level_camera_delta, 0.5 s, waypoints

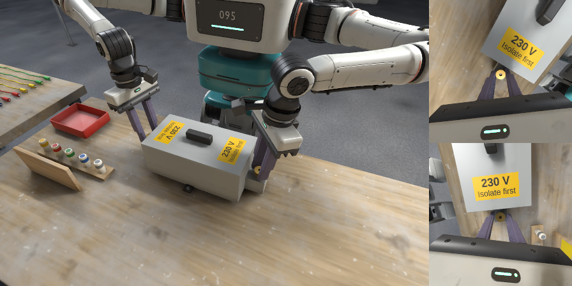R -198 451 521, 10 99 -5, -63 3 -78, 34. L 103 452 385, -9 99 4, -27 -7 96, 28. Base. Camera 521, -1 68 73, 100 2 0

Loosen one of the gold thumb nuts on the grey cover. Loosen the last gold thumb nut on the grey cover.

R500500500497468501488 L500500500503467499495 B500500500
